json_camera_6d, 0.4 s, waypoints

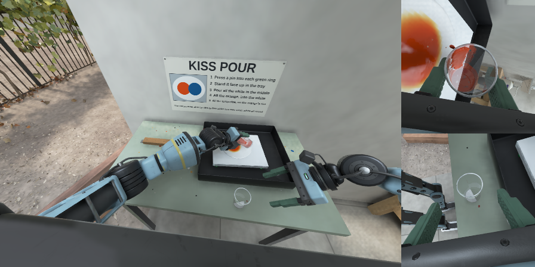R 224 176 427, -71 45 54, 10 -70 71, 82. L 203 29 652, 80 4 60, 47 -66 -58, 53. Base. Head 6 44. Camera 579, 0 -72 -69
{"right": {"position": [0.224, 0.176, 0.427], "rotation": [-0.693, -0.562, -0.451, 0.103, -0.697, 0.710], "gripper": 0.082}, "left": {"position": [0.203, 0.029, 0.652], "rotation": [-0.377, -0.750, 0.544, 0.470, -0.661, -0.585], "gripper": 0.053}, "base": [0.000, 0.000, 0.000], "head": [0.104, 0.768]}

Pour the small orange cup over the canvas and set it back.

{"right": {"position": [0.224, 0.176, 0.428], "rotation": [-0.693, -0.562, -0.451, 0.104, -0.697, 0.710], "gripper": 0.082}, "left": {"position": [0.201, 0.027, 0.641], "rotation": [0.083, -0.987, 0.141, 0.678, -0.048, -0.733], "gripper": 0.051}, "base": [0.000, 0.000, 0.000], "head": [0.106, 0.769]}
